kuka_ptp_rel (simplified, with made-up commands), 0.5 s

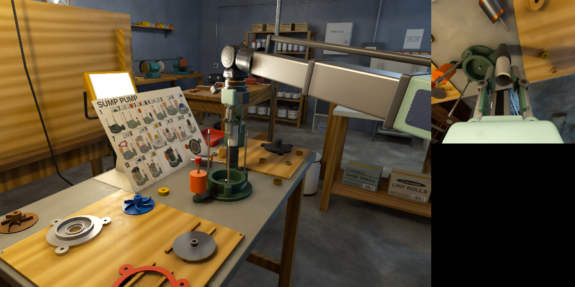R joints 23 97 169 167 0 -97 -9, 779 -305 156, 0 0 -100, -24 -97 0, 31. Torso joints 666. Base. Camera 372 487 406, 49 -81 -32, -86 -52 2

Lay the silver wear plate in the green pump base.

GRIP(41.7)
